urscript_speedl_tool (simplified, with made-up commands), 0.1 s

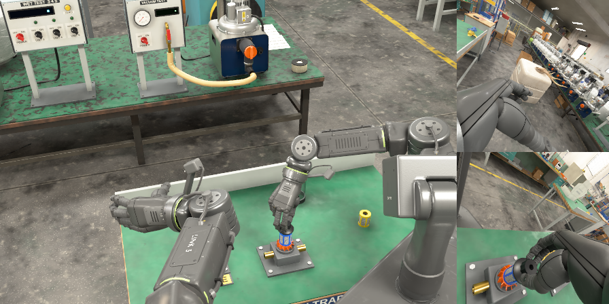R 120 929 999, -2 100 1, -57 0 -82, 21, tips 13 23 104, 20 56 105, 5 56 105, -9 36 47, -18 36 43. L -181 612 747, -27 34 90, 95 -8 32, 81, tips 13 10 103, 18 -89 104, 3 -89 105, -11 -90 102, -24 -88 86. Base. Camera 1058, -2 57 82, 100 3 0

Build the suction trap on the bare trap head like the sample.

right: speedl(in_tool([0.000, 0.000, 0.000, 0.00, 0.00, 0.00]), a=5)
right: rq_move(238)
right: set_thumb([0.000, 0.000, 0.000])
right: set_index([0.000, 0.000, 0.000])
right: set_middle([0.000, 0.000, 0.000])
right: set_ring([0.000, 0.000, 0.000])
right: set_little([0.000, 0.000, 0.000])
left: speedl(in_tool([0.000, 0.000, 0.000, 0.00, 0.00, 0.00]), a=5)
left: rq_move(0)
left: set_thumb([0.000, 0.000, 0.000])
left: set_index([0.000, 0.000, 0.000])
left: set_middle([0.000, 0.000, 0.000])
left: set_ring([0.000, 0.000, 0.000])
left: set_little([0.000, 0.000, 0.000])
set_base([0.000, 0.000, 0.00])
